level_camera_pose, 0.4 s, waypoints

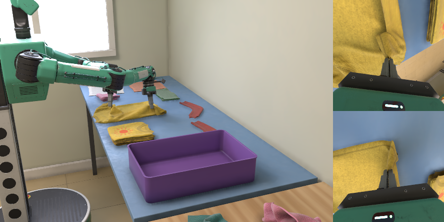R -102 692 1986, 10 96 -26, 35 -28 -89, 3. L -343 664 1953, -2 91 -42, -15 -42 -90, 1. Base. Camera 740, -1 34 94, 100 2 0
R474673746510596474535472411003 L414666738498591458485458410001 B500500500

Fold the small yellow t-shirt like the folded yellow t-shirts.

R473676748513594469535467412006 L413674741494587450488450414000
